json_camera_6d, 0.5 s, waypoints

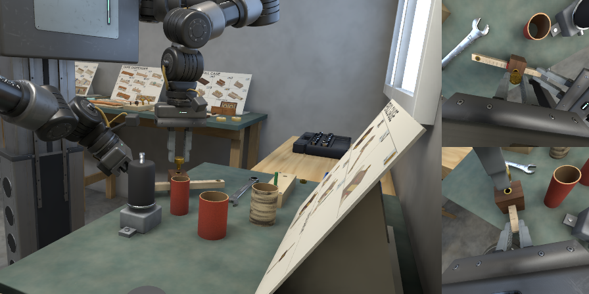R -168 84 797, 63 68 37, 29 23 -93, 15. L -98 22 804, -6 97 23, -94 2 -34, 23. Camera 306, 6 -97 -23
{"right": {"position": [-0.168, 0.084, 0.797], "rotation": [0.719, -0.693, 0.054, 0.291, 0.230, -0.929], "gripper": 0.015}, "left": {"position": [-0.098, 0.022, 0.804], "rotation": [0.330, 0.237, -0.914, -0.942, 0.016, -0.336], "gripper": 0.023}}

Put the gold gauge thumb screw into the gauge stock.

{"right": {"position": [-0.168, 0.085, 0.797], "rotation": [0.720, -0.692, 0.054, 0.291, 0.230, -0.929], "gripper": 0.000}, "left": {"position": [-0.099, 0.033, 0.807], "rotation": [0.330, 0.237, -0.914, -0.942, 0.016, -0.336], "gripper": 0.000}}
